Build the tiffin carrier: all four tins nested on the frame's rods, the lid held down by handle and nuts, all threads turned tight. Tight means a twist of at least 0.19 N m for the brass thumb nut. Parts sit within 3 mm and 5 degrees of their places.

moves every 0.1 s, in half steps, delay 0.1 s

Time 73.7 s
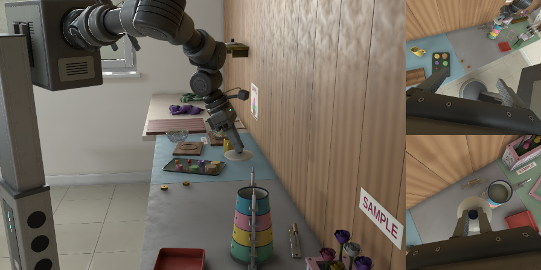C516 R527594529543590489475500403020e474496490 L428533654548578460444492417110e369452732

R530498397500522500500
R526502411500520500500
R517514436498514501500
R510524460497508499500
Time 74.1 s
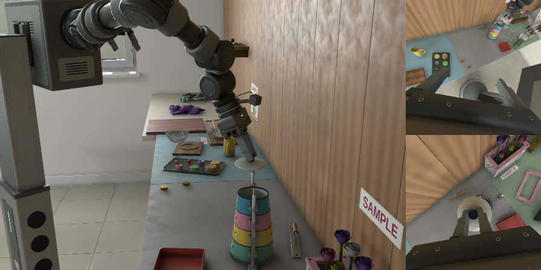C516 R532595511540590484462500407020e470492488 L428533654548578460444492417110e369452732

R504520483
hold
R500500500
hold
hold
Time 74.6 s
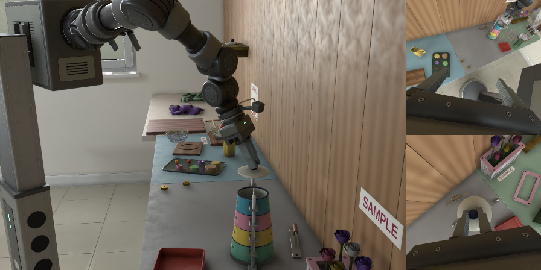C516 R533598508541590482461500408020e471493489 L428533654548578460444492417110e369452732

R499518503
R499536503
R499550503
R500550500500502500500
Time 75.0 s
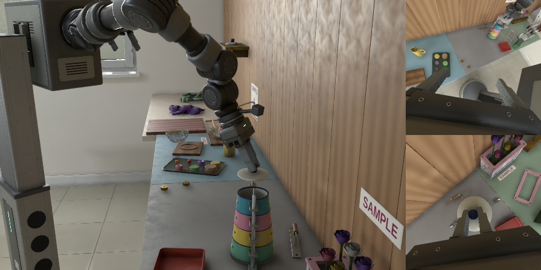C516 R533602509541590483461500408020e473496490 L428533654548578460444492417110e369452732

R500546500
R498538501
R498526501
R498518501
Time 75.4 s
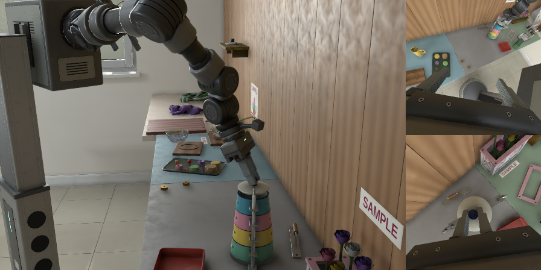C516 R533611509540590482460500408020e476501491 L428533654548578460444492417110e369452732

R500510500
hold
hold
hold
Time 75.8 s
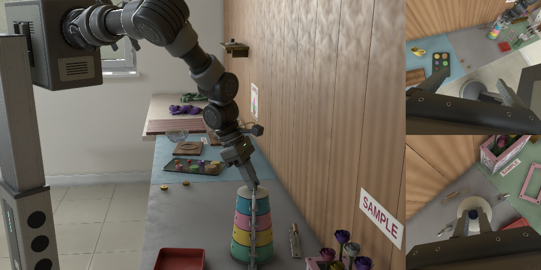C516 R533613509540590482460500408020e477502491 L428533654548578460444492417110e369452732

R498500501500500500516
hold
hold
hold
R496486501
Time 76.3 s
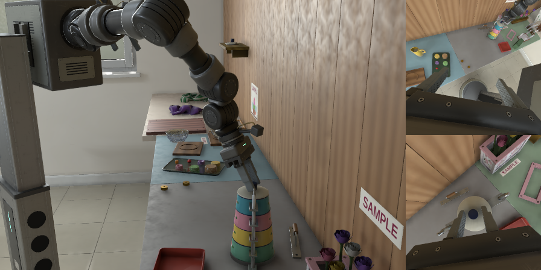C516 R533613509540590482460500408036e477502491 L428533654548578460444492417110e369452732

R489466504
R481440507
R478422510
R482416509
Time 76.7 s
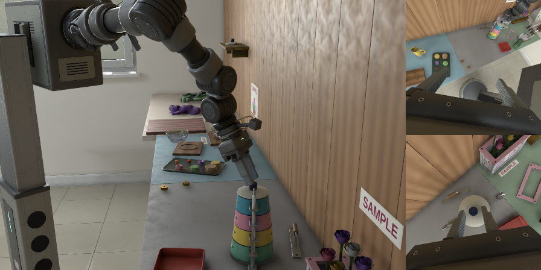C516 R530605510540590482460500408036e472495489 L428533654548578460444492417110e369452732

R489418506e462458484
R496428501
R500440500
R501460497500500500500
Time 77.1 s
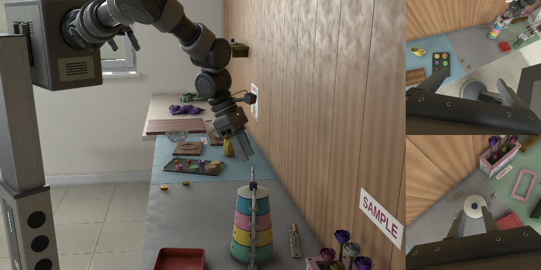C516 R528589511541590482460500408036e466488487 L428533654548578460444492417110e369452732

R500480500
hold
hold
hold
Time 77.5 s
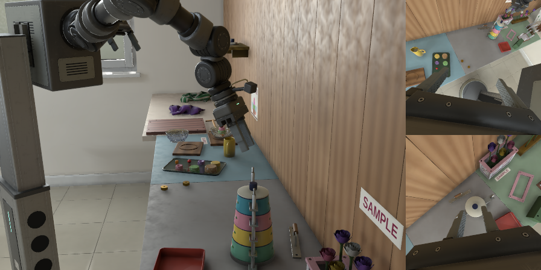C516 R528586511541590482460500408036e465486487 L428533654548578460444492417110e369452732

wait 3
R500502500
hold
R500500500
hold
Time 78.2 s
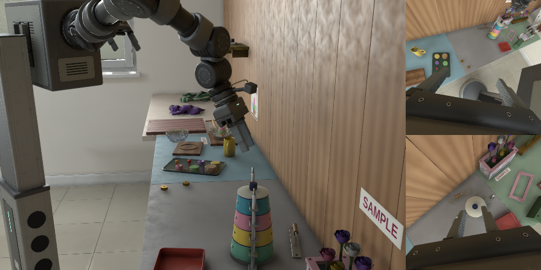C516 R529586510541590482460500408036e465486487 L428533654548578460444492417110e369452732

hold
B500500505
B500500519
R501500502 B500500537
L498500505e495490491 B500500547
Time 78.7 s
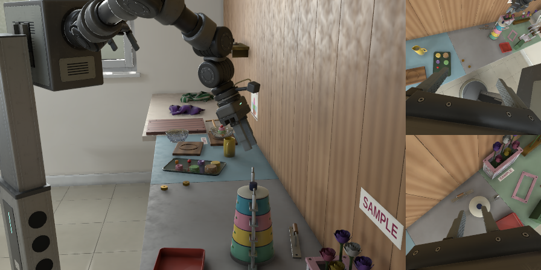C516 R534586519542590485466500406036e472486493 L425533656550578463449492414110e362452732

R500498506 Le492484490 B500500545
B500500532
hold
R499502492 L502498493e506516511
